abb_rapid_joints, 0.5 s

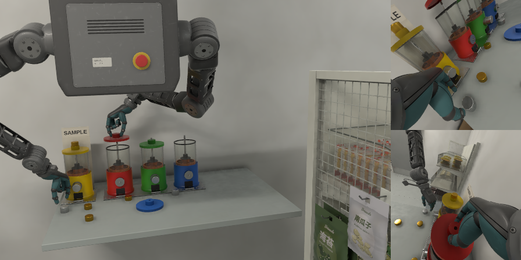R joints 43 7 -49 73 68 -77 -32, 498 81 277, -26 5 -96, 18 98 0, 18, tips 15 24 124, 15 69 125, 7 45 63, -10 43 56. L joints 19 68 -80 105 -11 -22 75, 335 299 55, -1 0 -100, -91 42 1, 29, tips 16 -16 124, 15 -77 126, 6 -43 74, -10 -40 66. Torso joints 576. Base. Camera -1067 -79 572, 97 -12 -19, -13 -99 -3
T_ROB_R: MoveAbsJ [43.4,6.7,-48.6,73.3,68.3,-76.7,-32.1], vmax, fine, tool0;
T_ROB_R: g_MoveTo 17.5;
T_ROB_R: Set_thumb [15.5,24.4,124.3];
T_ROB_R: Set_index [15.5,68.9,125.3];
T_ROB_R: Set_middle [6.7,44.9,62.8];
T_ROB_R: Set_ring [-10.0,43.1,55.6];
T_ROB_L: MoveAbsJ [19.3,68.2,-80.0,104.6,-11.5,-21.5,75.5], vmax, fine, tool0;
T_ROB_L: g_MoveTo 28.9;
T_ROB_L: Set_thumb [15.6,-16.2,124.2];
T_ROB_L: Set_index [15.2,-77.0,125.5];
T_ROB_L: Set_middle [6.4,-43.3,74.0];
T_ROB_L: Set_ring [-9.8,-39.9,65.7];
Set_torso [575.6];
Set_base [0.0,0.0,0.0];

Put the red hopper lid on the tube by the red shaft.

T_ROB_R: MoveAbsJ [43.0,6.9,-48.7,73.1,68.2,-76.3,-32.7], vmax, fine, tool0;
T_ROB_R: g_MoveTo 2.3;
T_ROB_R: Set_thumb [17.3,43.5,118.4];
T_ROB_R: Set_index [17.8,49.9,119.4];
T_ROB_R: Set_middle [6.8,44.4,63.1];
T_ROB_R: Set_ring [-10.0,42.9,55.9];
T_ROB_L: MoveAbsJ [19.2,68.3,-79.9,104.6,-11.6,-21.5,75.6], vmax, fine, tool0;
T_ROB_L: g_MoveTo 28.7;
T_ROB_L: Set_thumb [15.4,-16.0,124.2];
T_ROB_L: Set_index [15.3,-77.2,125.5];
T_ROB_L: Set_middle [6.4,-43.5,73.6];
T_ROB_L: Set_ring [-9.8,-40.0,65.3];
